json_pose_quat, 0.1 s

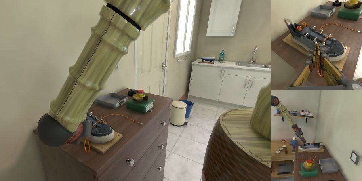R 652 -85 89, 24 -80 -55, -97 -24 -7, 3. Base. Camera 354 389 440, 18 -92 -33, -98 -20 1
{"arm": {"position": [0.652, -0.085, 0.089], "rotation": [0.267, 0.684, -0.554, 0.392], "gripper": 0.003}, "base": [0.000, 0.000, 0.000]}

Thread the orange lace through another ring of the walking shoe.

{"arm": {"position": [0.658, -0.085, 0.091], "rotation": [0.263, 0.667, -0.607, 0.344], "gripper": 0.000}}
